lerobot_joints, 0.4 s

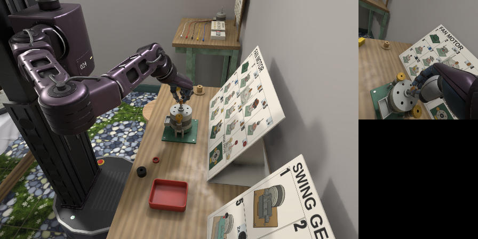R joints 87 51 -87 123 64 -63 50, 471 -80 146, -2 6 -100, 88 48 1, 7, tips 12 29 104, 20 48 105, 6 49 105, -8 36 47, -18 35 43. Torso joints 634. Base. Camera 542 -719 578, -9 77 -63, 99 12 0
{"j1.pos": 87.2, "j2.pos": 51.2, "j3.pos": -87.1, "j4.pos": 122.7, "j5.pos": 63.8, "j6.pos": -62.8, "j7.pos": 49.5, "grip.pos": 8, "thumb_x.pos": 12.4, "thumb_y.pos": 29.3, "thumb_z.pos": 104.2, "index_x.pos": 19.8, "index_y.pos": 48.0, "index_z.pos": 105.3, "middle_x.pos": 5.6, "middle_y.pos": 49.2, "middle_z.pos": 104.8, "ring_x.pos": -8.2, "ring_y.pos": 36.3, "ring_z.pos": 46.7, "little_x.pos": -17.9, "little_y.pos": 34.6, "little_z.pos": 43.0, "t1.pos": 633.8, "forward.pos": 0.0, "left.pos": 0.0, "turn_left.pos": 0.0}

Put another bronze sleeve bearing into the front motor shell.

{"j1.pos": 83.7, "j2.pos": 51.1, "j3.pos": -88.3, "j4.pos": 122.6, "j5.pos": 59.3, "j6.pos": -60.9, "j7.pos": 50.5, "grip.pos": 0, "thumb_x.pos": 13.6, "thumb_y.pos": 36.6, "thumb_z.pos": 102.2, "index_x.pos": 18.8, "index_y.pos": 43.5, "index_z.pos": 103.8, "middle_x.pos": 5.5, "middle_y.pos": 46.7, "middle_z.pos": 103.7, "ring_x.pos": -8.3, "ring_y.pos": 35.7, "ring_z.pos": 47.1, "little_x.pos": -17.6, "little_y.pos": 34.7, "little_z.pos": 43.1, "t1.pos": 633.8, "forward.pos": 0.0, "left.pos": 0.0, "turn_left.pos": 0.0}
